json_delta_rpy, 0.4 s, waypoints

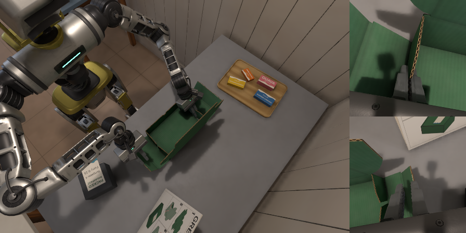R 444 -91 154, 48 -6 -87, -12 -99 0, 13. L 472 248 28, 56 -7 -82, -12 -99 0, 2. Base. Camera 626 -119 926, -23 30 -92, 79 61 0

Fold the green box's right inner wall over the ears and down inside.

{"right": {"position": {"x": 2.0, "y": -37.3, "z": -47.7}, "rotation": {"roll": 6.0, "pitch": 3.3, "yaw": 0.0}, "grip": 0.25}, "left": {"position": {"x": 0.1, "y": 0.6, "z": -3.1}, "rotation": {"roll": -0.2, "pitch": -0.3, "yaw": -0.3}, "grip": 0.00}, "base": {"forward": -0.7, "left": 0.1, "turn_left": 0.0}}
